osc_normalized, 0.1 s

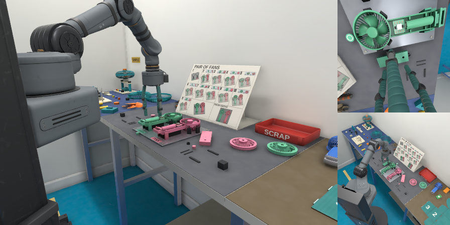R 635 28 42, 0 0 -100, -100 0 0, 71. Base. Camera -266 -448 319, 88 39 -26, 40 -92 -3

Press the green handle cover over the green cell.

[0.000, 0.000, 0.000, 0.000, 0.000, 0.000, -0.11, 0.000, 0.000, 0.000]
